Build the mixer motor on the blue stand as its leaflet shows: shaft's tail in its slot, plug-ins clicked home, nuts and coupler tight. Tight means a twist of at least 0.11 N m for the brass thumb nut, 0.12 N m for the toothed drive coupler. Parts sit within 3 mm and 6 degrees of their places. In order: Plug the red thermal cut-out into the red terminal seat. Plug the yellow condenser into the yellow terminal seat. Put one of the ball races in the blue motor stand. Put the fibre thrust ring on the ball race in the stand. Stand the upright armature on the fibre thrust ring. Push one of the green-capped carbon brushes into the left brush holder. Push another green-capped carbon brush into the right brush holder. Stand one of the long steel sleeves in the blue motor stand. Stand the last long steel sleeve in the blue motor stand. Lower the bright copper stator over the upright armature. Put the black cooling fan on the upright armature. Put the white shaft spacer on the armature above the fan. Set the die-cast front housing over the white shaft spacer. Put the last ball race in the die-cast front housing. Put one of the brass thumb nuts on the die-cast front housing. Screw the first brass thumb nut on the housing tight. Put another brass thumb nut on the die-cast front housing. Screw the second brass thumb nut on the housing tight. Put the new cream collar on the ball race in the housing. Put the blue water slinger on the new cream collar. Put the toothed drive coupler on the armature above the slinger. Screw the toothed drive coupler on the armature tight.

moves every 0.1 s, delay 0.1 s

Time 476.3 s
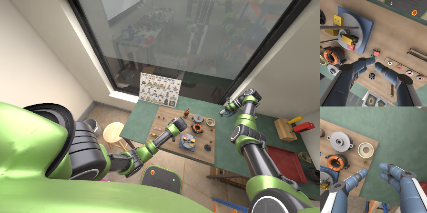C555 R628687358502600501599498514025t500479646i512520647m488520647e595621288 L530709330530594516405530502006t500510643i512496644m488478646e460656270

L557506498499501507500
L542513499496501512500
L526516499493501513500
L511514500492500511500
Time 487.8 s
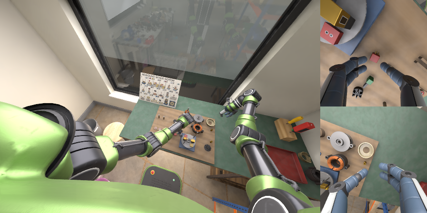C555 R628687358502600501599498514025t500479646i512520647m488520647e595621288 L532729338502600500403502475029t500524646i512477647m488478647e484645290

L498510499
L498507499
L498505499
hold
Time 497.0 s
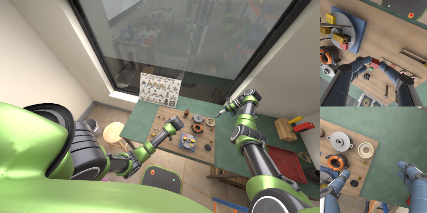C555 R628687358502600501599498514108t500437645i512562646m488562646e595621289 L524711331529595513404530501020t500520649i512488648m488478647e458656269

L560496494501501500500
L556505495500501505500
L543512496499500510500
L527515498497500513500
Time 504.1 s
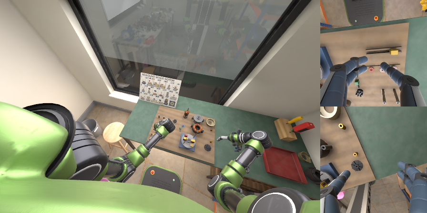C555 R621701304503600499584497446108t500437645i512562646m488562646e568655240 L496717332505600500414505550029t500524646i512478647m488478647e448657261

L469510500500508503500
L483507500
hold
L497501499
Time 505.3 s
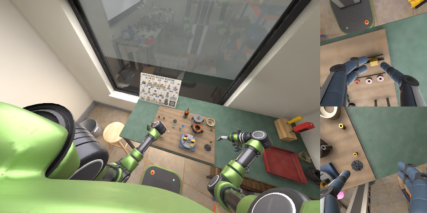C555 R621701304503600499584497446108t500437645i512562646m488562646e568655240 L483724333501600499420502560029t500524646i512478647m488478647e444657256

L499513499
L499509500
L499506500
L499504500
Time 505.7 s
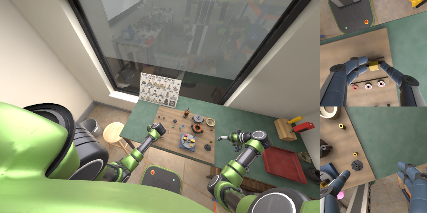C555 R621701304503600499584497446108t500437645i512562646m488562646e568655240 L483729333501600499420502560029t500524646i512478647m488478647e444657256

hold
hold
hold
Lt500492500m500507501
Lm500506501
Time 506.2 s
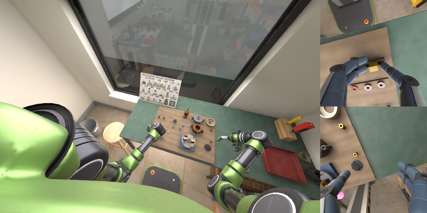C555 R621701304503600499584497446108t500437645i512562646m488562646e568655240 L483730333501600499420502560028t500524646i512478647m488478647e444657256

Lm500507500
Lt500497499m500507499
Lt500497499m500509498
Lt500496498m500509498
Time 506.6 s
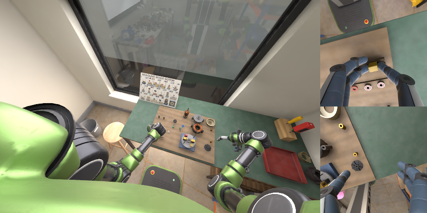C555 R621701304503600499584497446108t500437645i512562646m488562646e568655240 L483730333501600499420502560019t500517646i512478647m488484648e444657256

Lt500495498
Lt500493497
Lt500492497
Lt500492498
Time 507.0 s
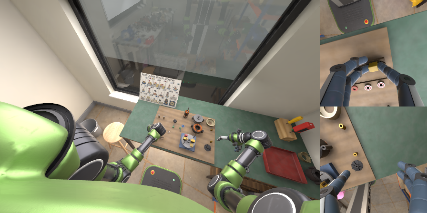C555 R621701304503600499584497446108t500437645i512562646m488562646e568655240 L483729333501600499420502560018t500516645i512478647m488485648e444657256

hold
hold
hold
L500494499
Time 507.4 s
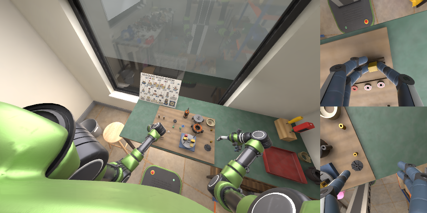C555 R621701304503600499584497446108t500437645i512562646m488562646e568655240 L483729333501600499420502560017t500515645i512478647m488484648e444657256

L502487499
L512479504
L525474508
L542472512
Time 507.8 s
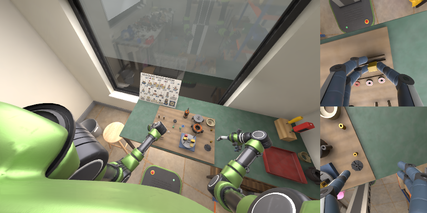C555 R621701304503600499584497446108t500437645i512562646m488562646e569655240 L485725334502600499420502560017t500515645i512478647m488484649e444657257

L554472512
L562474509
L565477504
L566479497
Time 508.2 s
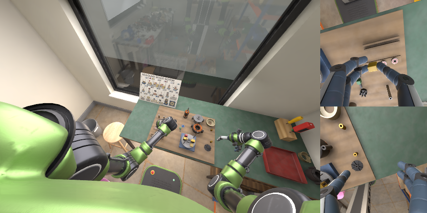C555 R621701304503600499584497446108t500437645i512562646m488562646e568655240 L504716338501600499420501560017t500515645i512478647m488484649e453657266

L566480491
L565482485
L564485479
L562488473
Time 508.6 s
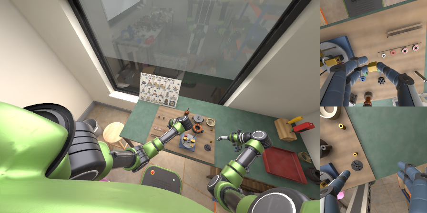C555 R621701304503600499584497446108t500437645i512562646m488562646e568655240 L527709335501600499420501560017t500515645i512478647m488484649e467654275

L560491467
L557495461
L553500457
L545507456
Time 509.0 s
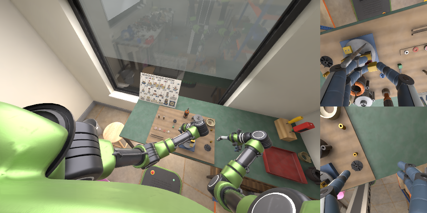C555 R621701304503600499584497446108t500437645i512562646m488562646e568655240 L548707323501600499420501560017t500515645i512478647m488483649e481650277

L537514458
L524520468
L514521479
L505515489
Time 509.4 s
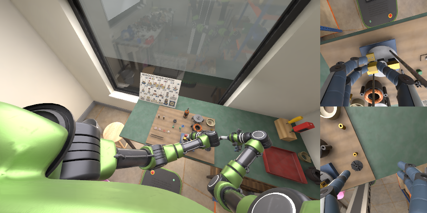C555 R620701304503600499584497446108t500437645i512562646m488562646e568655240 L560712310501600500420501560017t500515645i512478647m488483649e491646275

hold
L499502499
hold
hold
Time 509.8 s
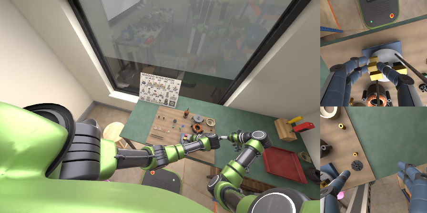C555 R620701304503600499584497446108t500437645i512562646m488562646e568655240 L561715308501600499420502560017t500515645i512478647m488483649e492645274

hold
L497501500500502497500
L496503500500503494500
L495505500
L497504500
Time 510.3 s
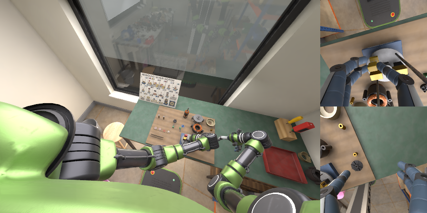C555 R620701304503600499584497446108t500437645i512562646m488562646e568655240 L560716308504600499421504561017t500515645i512478647m488483649e490646274

L498504500500501499500
L499505499
L499506499
L499505499
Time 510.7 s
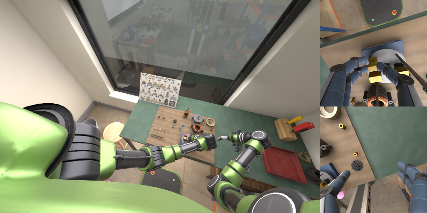C555 R621701304503600499584497446108t500437645i512562646m488562646e568655240 L560718309507600499422506563017t500515645i512478647m488483649e489647273

L499503499
hold
hold
hold
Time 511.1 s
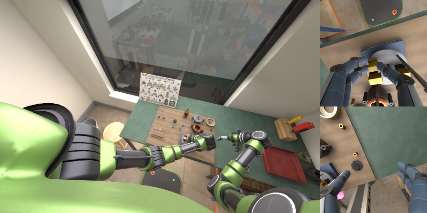C555 R621701304503600499584497446108t500437645i512562646m488562646e568655240 L560719309507600499422506563017t500515645i512478647m488484649e489647273

hold
L499498499
L499496499
hold
hold
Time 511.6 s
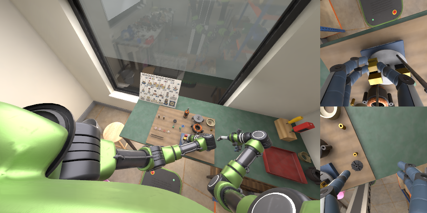C555 R621701304503600499584497446108t500437645i512562646m488562646e568655240 L560719309507600499422506563017t500515646i512478647m488484648e489647273

hold
Lt500508500i500499500m500492501
Lt500507499m500487503
Lt500505498
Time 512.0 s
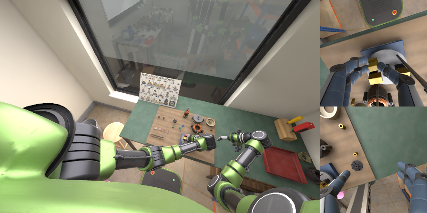C555 R620701304503600499584497446108t500437645i512562646m488562646e568655240 L560718308507600499422506563022t500519646i512478647m488481649e488647273

Lt500504499m500487502
Lt500501500m500490500
Lt500499501m500492499
Lm500493499
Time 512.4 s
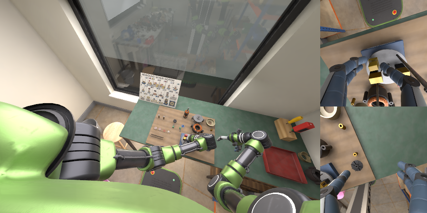C555 R620701304503600499584497446108t500437645i512562646m488562646e568655240 L560718309507600499422506563034t500523645i512477647m488466651e488647273

Lm500493499
Lm500492499
Lm500492499
Lm500492498
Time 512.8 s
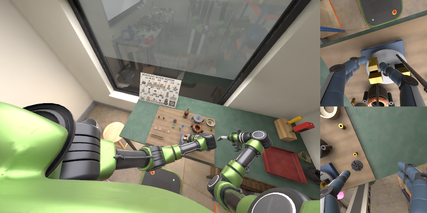C555 R621701304503600499584497446108t500437645i512562646m488562646e568655240 L560718309507600499422506563037t500521645i512477647m488458650e488647273

Lm500492498
Lm500492498
Lm500491498
L499497500
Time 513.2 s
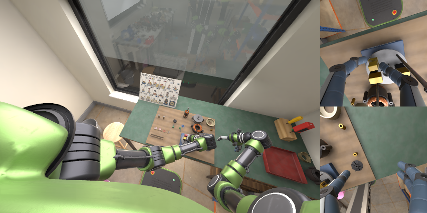C555 R620701304503600499584497446108t500437645i512562646m488562646e568655240 L560718309507600499422506563041t500521645i512477647m488448648e488647273

L499494500
L499490500
L498486499
L497479504500502500500m500499500
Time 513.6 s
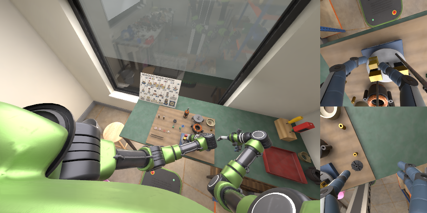C555 R620701304503600499584497446108t500437645i512562646m488562646e568655240 L560716309507600499422506563044t500521645i512477647m488443647e488647273

L495472512500505500500
L490471526500509500500
L482476540501513500500
L473485549501515500500
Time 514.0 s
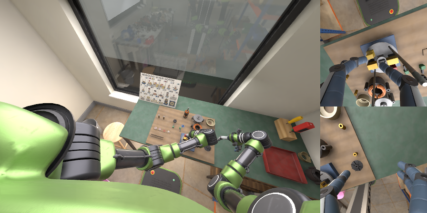C555 R620701304503600499584497446108t500437645i512562646m488562646e568655240 L559707314507600498427506568044t500521645i512477647m488443647e486648274

L466493553502517499500
L461499551502517499500
L456505547502518499500
L452508542502518499500
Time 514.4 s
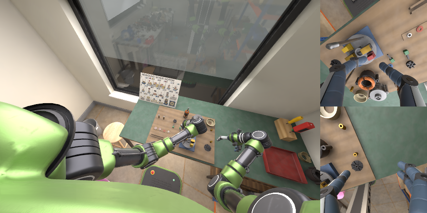C555 R621701304503600499584497446108t500437645i512562646m488562646e568655240 L548705332507600498442506581044t500521645i512477647m488443647e479650277

L448512537502518499500
L444514531502518499500
L441517524502518499500
L440519518502517499500
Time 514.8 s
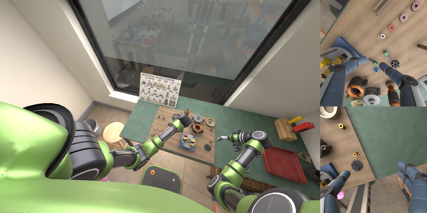C555 R621701304503600499584497446108t500437645i512562646m488562646e568655240 L530709345508600497461506592044t500521645i512477647m488443647e467654276

L439520512502517499500
L441521507502516499500
L445521502502515499500
L455521498502512499500
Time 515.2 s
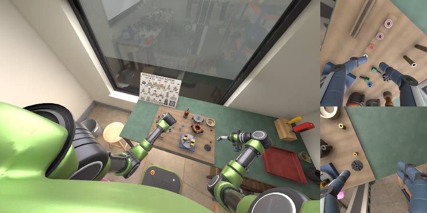C555 R621701304503600499584497446108t500437645i512562646m488562646e568655240 L510717350508600497481505598044t500521645i512477647m488443647e455657269

L467519496501509499500
L479514497501506500500
hold
L496503499
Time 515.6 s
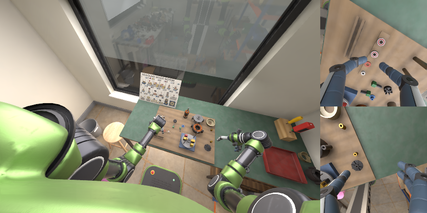C555 R621701304503600499584497446108t500437645i512562646m488562646e569655240 L499723349509600497491504600044t500521645i512477647m488443647e449657262

hold
hold
hold
Lt500495500i500507500
hold
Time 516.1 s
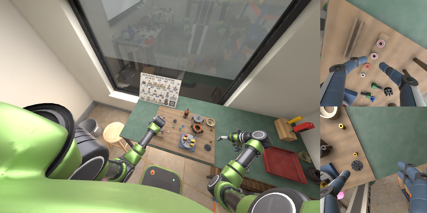C555 R621701304503600499584497446108t500437645i512562646m488562646e568655240 L499723349508600497492503600044t500521645i512477647m488443647e448657261

hold
Lt500498500
hold
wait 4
L499506499
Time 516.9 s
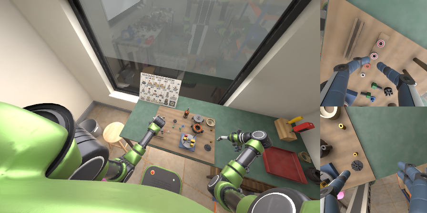C555 R621701304503600499584497446108t500437645i512562646m488562646e568655240 L499723349508600497492503600035t500516645i512484647m488443647e448657261

L499511498
L499515498
L499514499
L499512499
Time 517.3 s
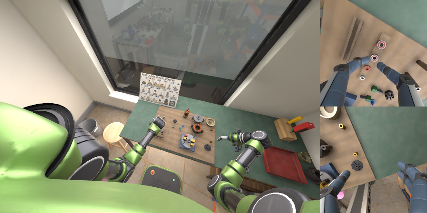C555 R621701304503600499584497446108t500437645i512562646m488562646e568655240 L499727349508600497492503600035t500516645i512484647m488443647e448657262

L499509499
L499507499
hold
L500502500
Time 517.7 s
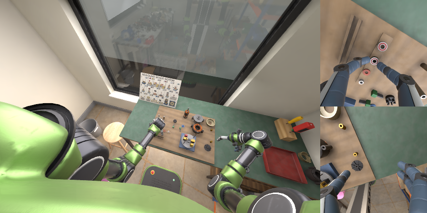C555 R621701304503600499584497446108t500437645i512562646m488562646e568655240 L499730349508600497492503600035t500516645i512484647m488443647e448657262

hold
hold
hold
Lt500496501i500504500
hold
